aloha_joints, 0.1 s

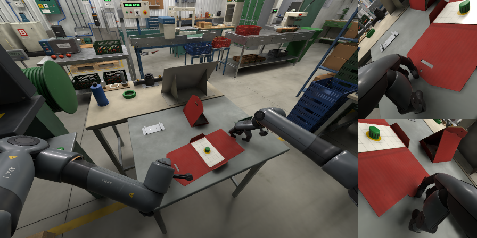R joints 36 61 -40 84 87 -59 -33, 618 -331 822, -7 -8 -99, 64 76 -10, 16, tips 17 23 108, 26 68 109, 6 44 75, -13 40 67. L joints 61 53 -99 137 23 -87 118, 393 56 821, -9 -2 -100, -98 -17 9, 16, tips 17 -23 107, 26 -68 108, 6 -43 74, -13 -40 66. Torso joints 633. Base. Camera 133 2 1396, 75 1 -67, 2 -100 0
[1.064, 0.933, -1.720, 2.390, 0.393, -1.519, 2.055, 0.17, 0.017, -0.023, 0.107, 0.026, -0.068, 0.108, 0.006, -0.043, 0.074, -0.013, -0.040, 0.066, 0.634, 1.073, -0.690, 1.459, 1.515, -1.025, -0.582, 0.17, 0.017, 0.023, 0.108, 0.026, 0.068, 0.109, 0.006, 0.044, 0.075, -0.013, 0.040, 0.067, 0.633, 0.000, 0.000, 0.000]

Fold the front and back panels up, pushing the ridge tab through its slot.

[1.067, 0.924, -1.713, 2.380, 0.409, -1.514, 2.049, 0.19, 0.018, -0.023, 0.108, 0.026, -0.072, 0.110, 0.006, -0.043, 0.075, -0.013, -0.040, 0.066, 0.634, 1.072, -0.693, 1.466, 1.515, -1.029, -0.579, 0.18, 0.017, 0.023, 0.108, 0.026, 0.070, 0.109, 0.006, 0.044, 0.075, -0.013, 0.040, 0.067, 0.633, 0.000, 0.000, 0.000]
